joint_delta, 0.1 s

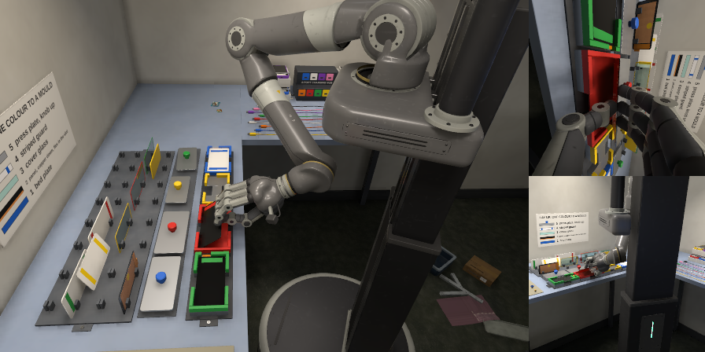R joints 19 99 15 136 14 -121 -2, 386 155 66, 80 34 -50, 46 19 87, 0, tips 0 -11 175, 30 9 178, 0 9 178, -30 9 178. Torso joints 989. Base. Camera 82 784 712, 24 -77 -59, -95 -32 4

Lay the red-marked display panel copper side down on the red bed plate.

R474456516522536574486500t500499500i500501500m500501500r500501500 B500500500
